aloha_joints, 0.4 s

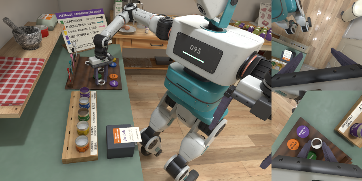R joints 89 99 -110 120 -101 71 -66, 291 -459 36, 0 0 -100, 100 -3 0, 49. L joints 117 66 -83 116 -65 112 -125, 348 301 331, 0 0 -100, 0 100 0, 128. Torso joints 291. Base. Camera 756 314 684, -56 -56 -62, -76 64 11
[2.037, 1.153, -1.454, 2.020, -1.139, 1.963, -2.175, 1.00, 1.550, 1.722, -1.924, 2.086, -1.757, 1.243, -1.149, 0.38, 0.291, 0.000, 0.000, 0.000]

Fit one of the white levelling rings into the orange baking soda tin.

[2.037, 1.152, -1.454, 2.020, -1.139, 1.962, -2.175, 1.00, 1.602, 1.568, -1.810, 2.117, -1.677, 1.391, -0.984, 0.30, 0.291, 0.000, 0.000, 0.000]
